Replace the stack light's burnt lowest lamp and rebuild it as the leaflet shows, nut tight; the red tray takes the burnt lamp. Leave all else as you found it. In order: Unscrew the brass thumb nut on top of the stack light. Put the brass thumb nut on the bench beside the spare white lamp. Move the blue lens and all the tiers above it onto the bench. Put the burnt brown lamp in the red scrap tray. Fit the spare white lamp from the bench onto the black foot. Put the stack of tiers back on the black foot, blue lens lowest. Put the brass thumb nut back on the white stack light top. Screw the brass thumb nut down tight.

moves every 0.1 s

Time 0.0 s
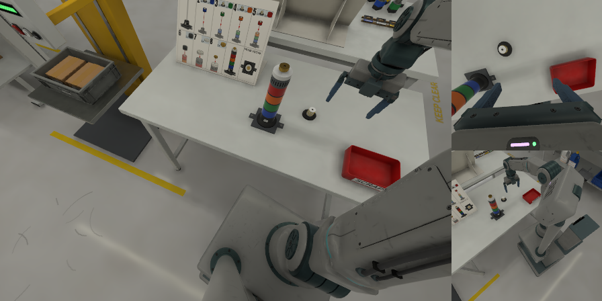C564 R593605335501600500585499447110e561518259 E533563

hold
R500491500
R500476500
R500458500
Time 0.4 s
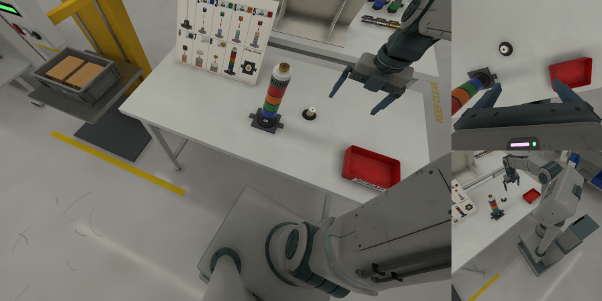C564 R593599335501600500584499447110e561518258 E533563

R499445500
R498439500500501500500
R496441500500504500460
R488454503500513500460
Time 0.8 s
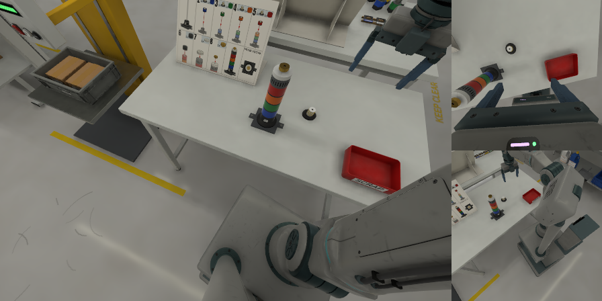C564 R592575336501600500582499443086e559517254 E533563

R477470507500527501460
R465483511500540501475
R457490514500550501500
R452494515499555501500
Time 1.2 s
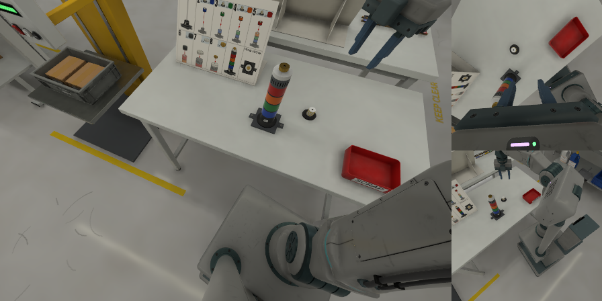C564 R577568340500600500535500406046e557517255 E533563

R451496515499557501500
R451497515500557500500
R451498515500557500500
R454500514500554501500
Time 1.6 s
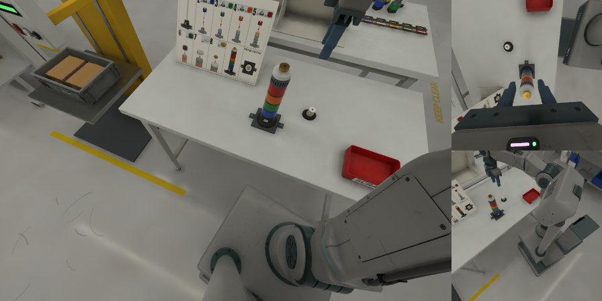C564 R557567346500600500456500410046e554518258 E533563

R460501513500549501500
R468500510500538500500
R478500507500526500500
R488500504500515500500
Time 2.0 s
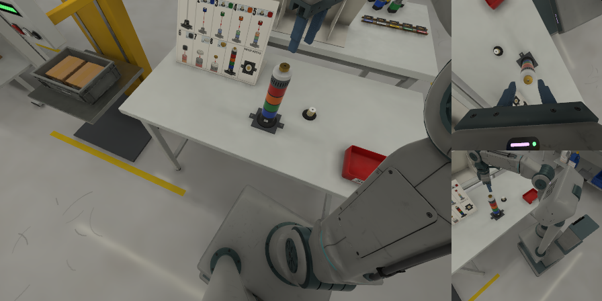C564 R545567350500600500419500442046e552519262 E533563

hold
R499500500
hold
hold
R497514504
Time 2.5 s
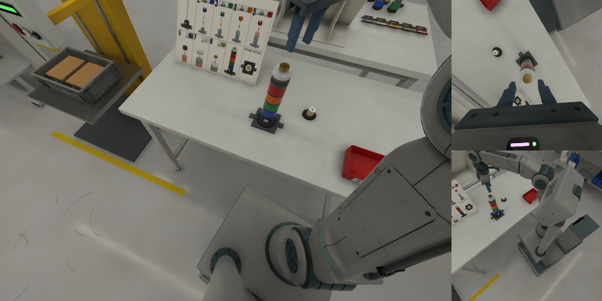C564 R544567350500600500417500444046e551519263 E533563

R494529509
R493537510
R495534507
R498528503
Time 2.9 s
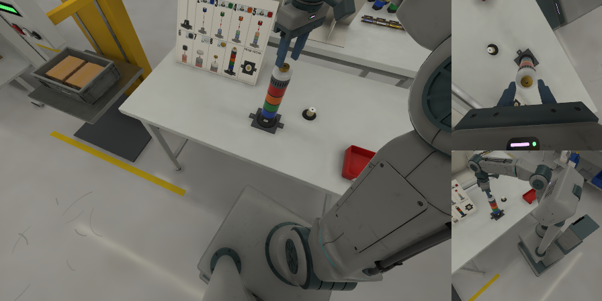C564 R542581353500600500418500443046e551520266 E533563

R499521502
R500512500
hold
hold
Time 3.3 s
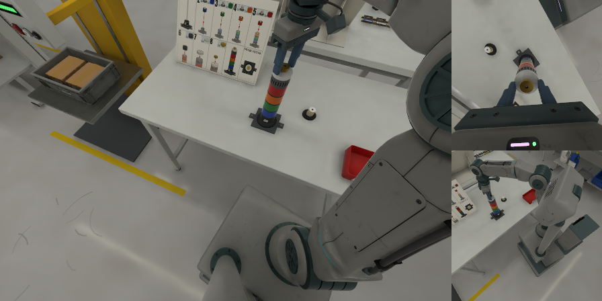C564 R541586354500600500418500443046e551520266 E533563

R500499500500501500500
hold
hold
R500500500500500500472
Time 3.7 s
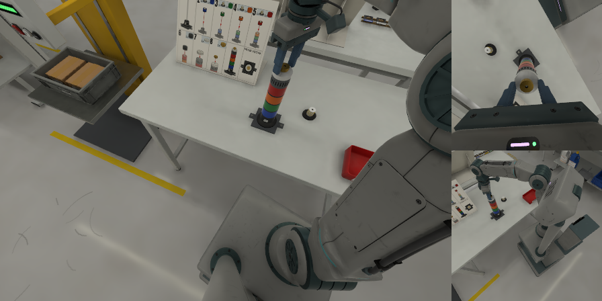C564 R541586354500600500417500444044e551520266 E533563

hold
hold
hold
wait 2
R500500500500496500500
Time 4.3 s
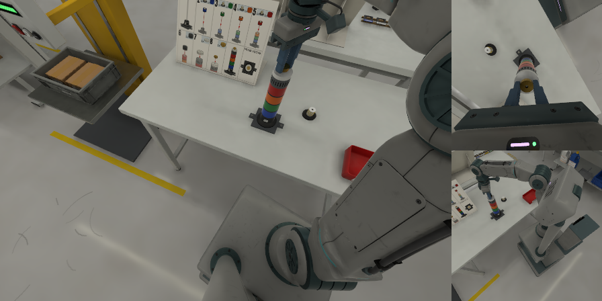C564 R541586354500600500417500444026e551520266 E533563

R500500500500477500500
R500500500501456500500
R501500500501445500490
R501500500500442500500
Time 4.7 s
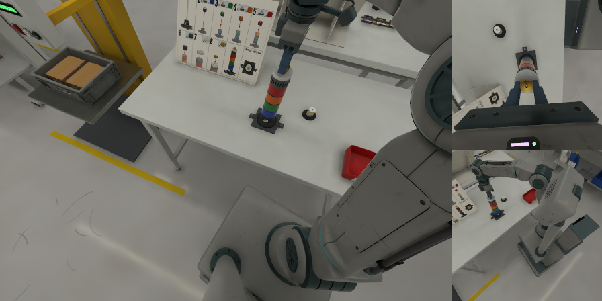C564 R541586354500600500465500406025e552520266 E533563

R501500500500441500500
R501500501500442500500
R501500501500442500500
R501500501501442500500
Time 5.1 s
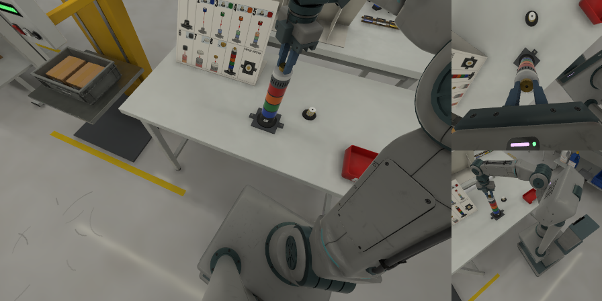C564 R541586353500600500546500411025e553520267 E533563

R501500501501442500500
R501500501501442500500
R501500502501443500500
R500500502501443500500
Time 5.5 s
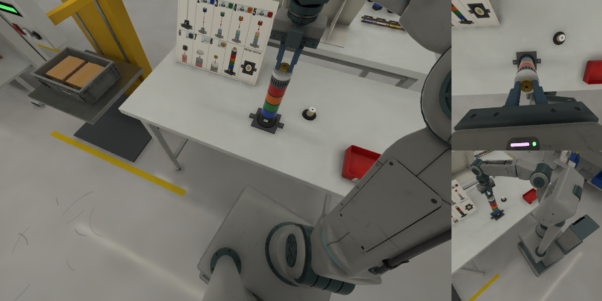C564 R541586353500600499597500474025e555520267 E533563

R500500502501442500500
R500500502501442500500
R500500502501442501500
R500500502501442501500
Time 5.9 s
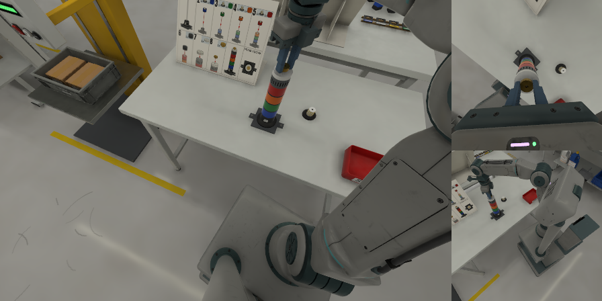C564 R542586353501600499584500554025e556520267 E533563

R500500502501442501500
R499500502501442501500
R499500502501443501500
R499500501501443501500
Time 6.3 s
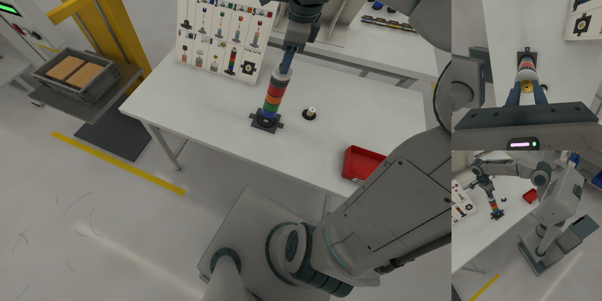C564 R542585354501600500517500599025e558520268 E533563

R499500501501442501500
R499500501500442501500
R499500501500442501500
R499500500501442501500
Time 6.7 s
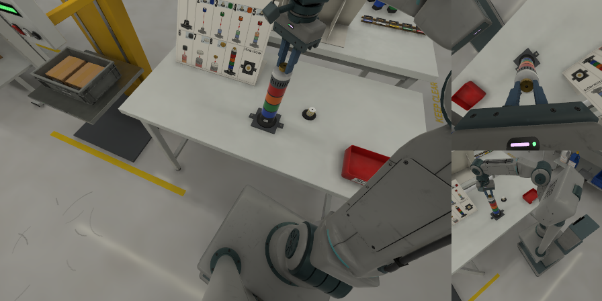C564 R542585354501600500438500579025e560521268 E533563

R499500500500442501500
R499500500500446501500
R499500500500465501500
hold
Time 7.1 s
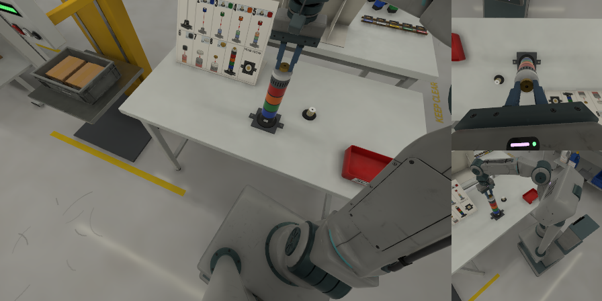C564 R541585354501600500404501529025e562521268 E533563

hold
hold
R500500500500523501513
R500500500500546501500
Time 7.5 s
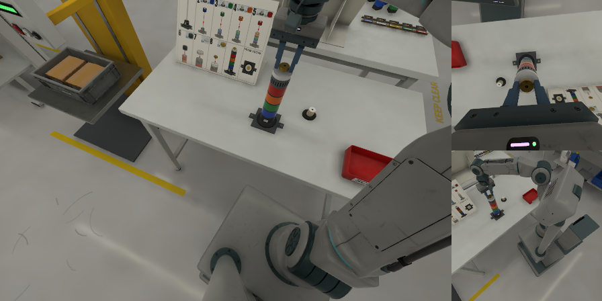C564 R541585354500600500408500539030e562521268 E533563

R500500500500557500500
R500500500500558500500
R500500500500558500500
R500500500500558500500
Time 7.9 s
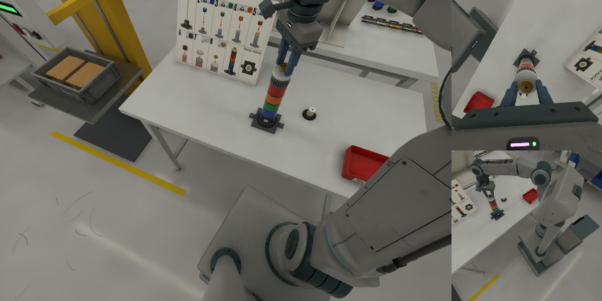C564 R542586354500600500476500597038e559520268 E533563

R500500500500557500500
R500500500499557500500
R500500500499558501500
R501500500500558500500
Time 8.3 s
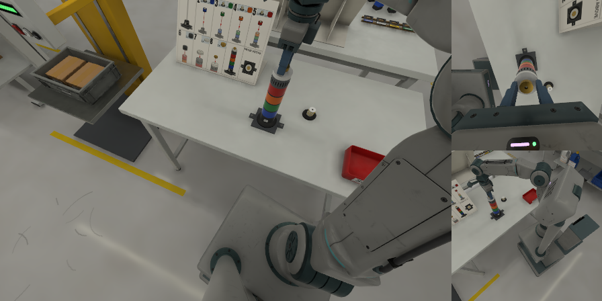C564 R541586354500600500556500583038e557520267 E533563

R501500499500558500500
R500500499500557500500
R500500500500557500500
R500499500499558500500
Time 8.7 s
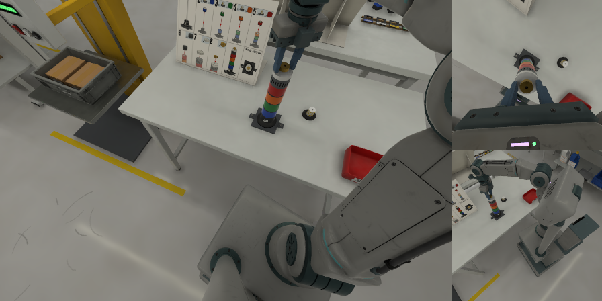C564 R542586354500600500599500515038e555520267 E533563

R500499500499558501500
R500500500500558500500
R500500500500558500500
R499500500500557500500
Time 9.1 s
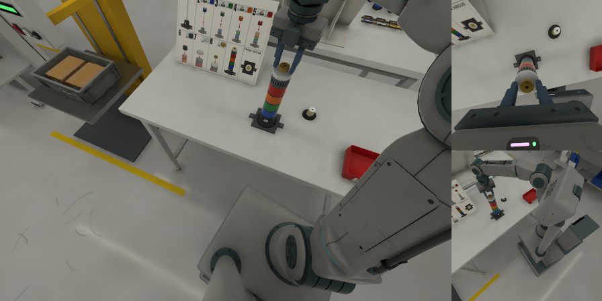C564 R542585354500600500578500437038e554520267 E533563

R500500500500557500500
R501500500500558500500
R500499500500558500500
R500500500500558501500
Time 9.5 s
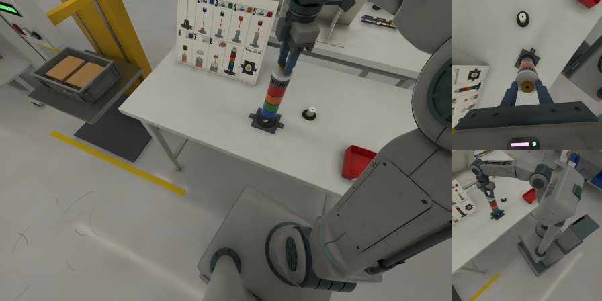C564 R541585354500600500506500400038e552520266 E533563

R500500500500557501500
R500500500499557500500
R500500500499558500500
R500500500500554500500
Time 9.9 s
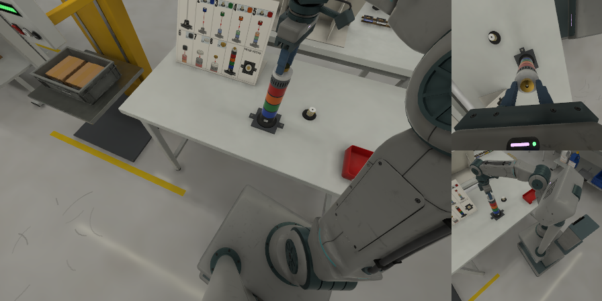C564 R541586354500600500438500421038e551520267 E533563

R501499499500535500500
R501500500500510500480
R500500500500479500500
R500500501501456500500
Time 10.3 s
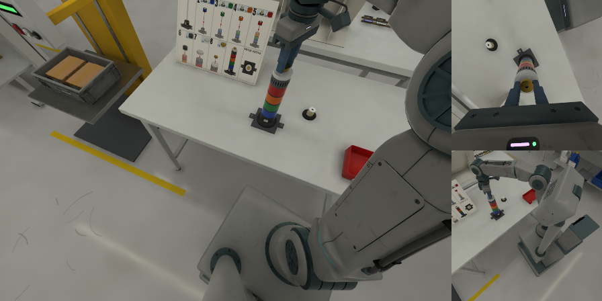C564 R541585353500600500431500428026e551520266 E533563

R500500501501444500500
R500500501501442500500
R500500501501442500500
R500500501501442500500
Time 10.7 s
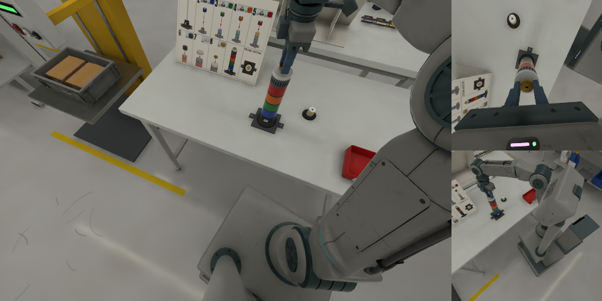C564 R541585354500600500506500400026e552520267 E533563

R501500501501442500500
R501500501501442500500
R500500501501442500500
R500500501501442500500
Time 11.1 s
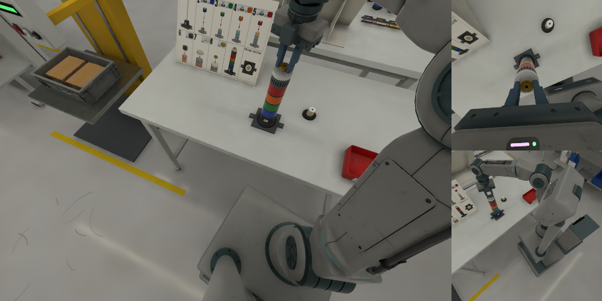C564 R541585353500600499578499437026e553520267 E533563

R500500501501442500500
R500500501501442500500
R500500501501442501500
R500500501501442501500
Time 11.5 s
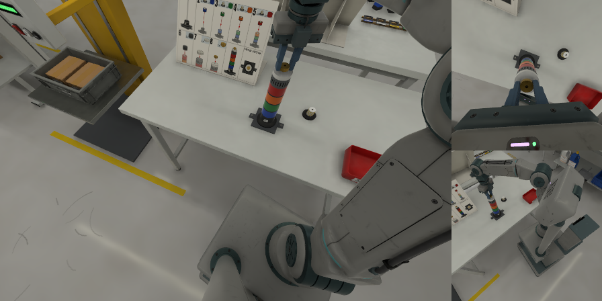C564 R541585353500600500599500515026e555520267 E533563

R500501501501442500500
R500501501501441500500
R500501501500441500500
R500501501500442500500
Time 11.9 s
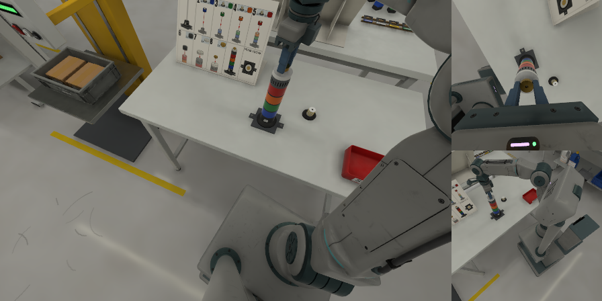C564 R542585354500600500555500583026e556520267 E533563

R500501501501442500500
R500501501501442500500
R500501501501442500500
R500501501501443500500e509501502
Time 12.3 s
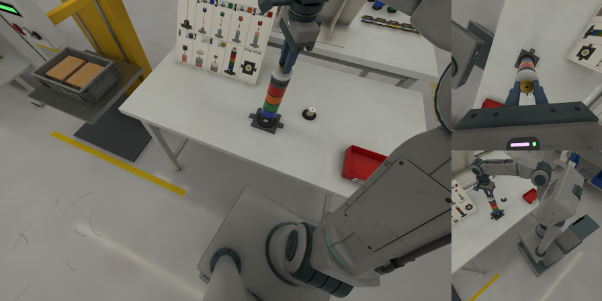C564 R542585354500600500475500597026e558520267 E533563

R500501501501443500500
R500501501501442500500
R500501501501442500500
R500501501500446501500
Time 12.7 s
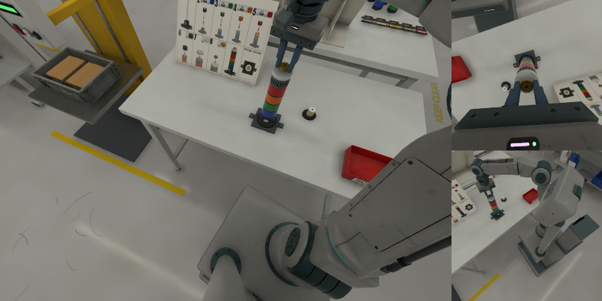C564 R541585354501600500417500556026e561521268 E533563

R500501501500465501500
hold
hold
hold
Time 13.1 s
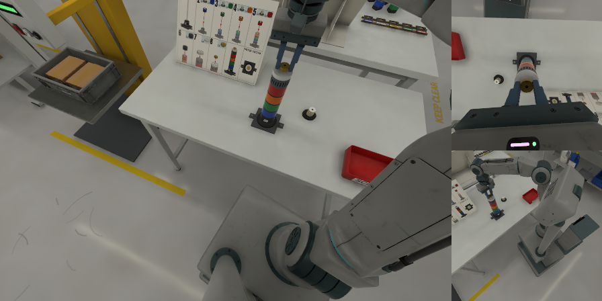C564 R542585354500600500404500528026e563521269 E533563

R500501501500523500512
R500501501500546500500
R500501500500557500500
R500499499500558500500
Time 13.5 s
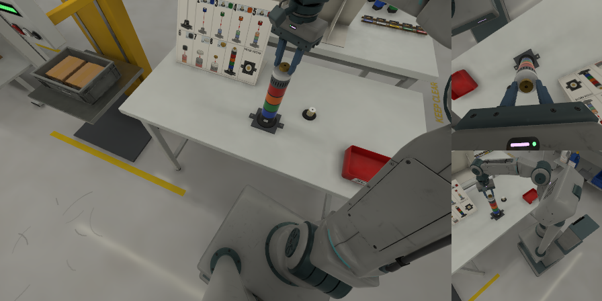C564 R542585354500600500438500579038e561521268 E533563

R500499500500558500500
R500500500500558500500
R500500500500558500500
R500500500500558500500
